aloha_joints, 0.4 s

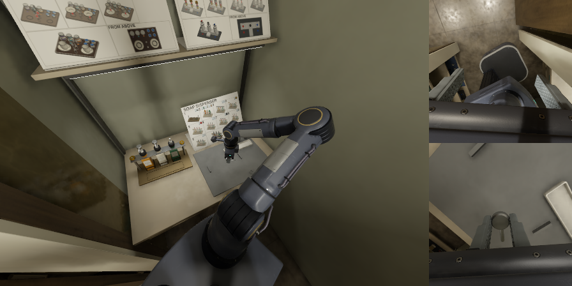R joints 95 38 69 115 -67 58 -30, 303 -454 107, 0 0 -100, 61 -80 0, 26. L joints 6 -33 -12 112 -26 94 35, 168 385 391, 0 0 -100, 82 -57 0, 110. Torso joints 587. Base. Head -45 48. Camera 25 -57 779, 47 -47 -75, -71 -70 0
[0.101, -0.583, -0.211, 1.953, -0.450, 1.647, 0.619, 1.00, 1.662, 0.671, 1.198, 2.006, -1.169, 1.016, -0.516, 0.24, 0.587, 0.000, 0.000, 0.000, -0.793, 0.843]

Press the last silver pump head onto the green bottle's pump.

[0.101, -0.582, -0.212, 1.953, -0.450, 1.647, 0.619, 1.00, 1.288, 0.651, 1.147, 1.855, -1.046, 1.157, -0.052, 0.01, 0.587, 0.000, 0.000, 0.000, -0.792, 0.843]
